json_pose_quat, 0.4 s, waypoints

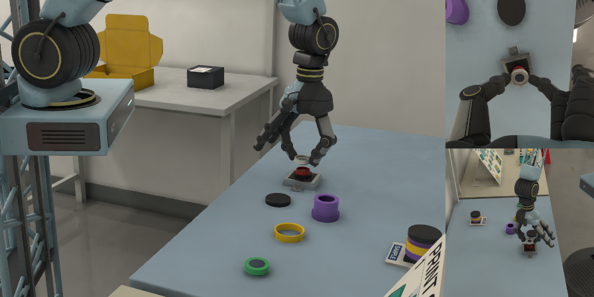R 585 91 73, -2 2 -100, -77 64 3, 35, tips 0 -30 176, 30 108 170, 0 28 178, -30 113 167. Camera 402 -1129 507, 0 94 -33, 100 1 1
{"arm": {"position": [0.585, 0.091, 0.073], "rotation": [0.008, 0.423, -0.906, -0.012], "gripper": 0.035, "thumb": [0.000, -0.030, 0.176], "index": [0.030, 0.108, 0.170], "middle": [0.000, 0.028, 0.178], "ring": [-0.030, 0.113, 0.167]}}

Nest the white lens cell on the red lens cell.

{"arm": {"position": [0.586, 0.091, 0.070], "rotation": [0.005, 0.423, -0.906, -0.013], "gripper": 0.020, "thumb": [0.000, -0.026, 0.175], "middle": [0.000, 0.022, 0.177], "ring": [-0.030, 0.114, 0.166]}}
